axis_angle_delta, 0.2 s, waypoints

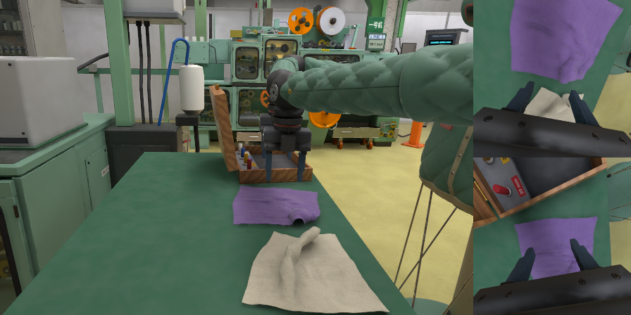R 672 -49 132, 0 0 -100, -100 8 0, 66. L 684 135 131, 0 0 -100, -100 9 0, 66. Base. Camera 838 861 414, -5 -95 -31, -100 4 2

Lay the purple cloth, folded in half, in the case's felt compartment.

right position: -0.5 -0.1 -1.1; rotation: 0.35 0.89 0.30 0.4
left position: 1.0 -0.4 -1.7; rotation: 0.26 -0.40 0.88 0.8
base: 0.0 0.0 0.0
